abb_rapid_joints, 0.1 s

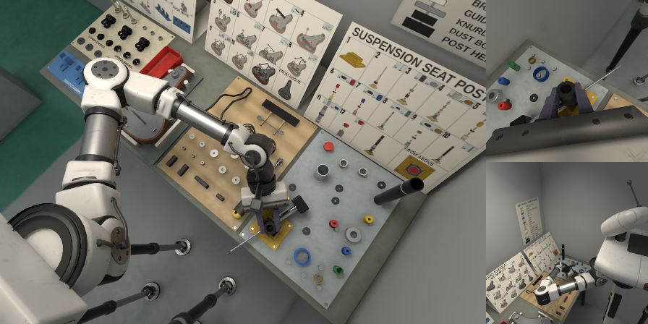R joints -50 85 110 129 -117 -55 -107, 465 -204 69, -50 -51 -70, -70 71 -2, 29. Torso joints 661. Base. Camera 423 -232 790, 19 26 -95, 60 -80 -9
MoveAbsJ [-49.8,85.1,110.2,129.0,-117.3,-54.7,-107.4], vmax, fine, tool0;
g_MoveTo 28.7;
Set_torso [661.2];
Set_base [0.0,0.0,0.0];

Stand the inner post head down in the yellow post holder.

MoveAbsJ [-49.7,86.8,108.3,130.0,-117.9,-55.7,-109.6], vmax, fine, tool0;
g_MoveTo 0.0;
Set_torso [660.2];
Set_base [0.1,0.1,0.0];
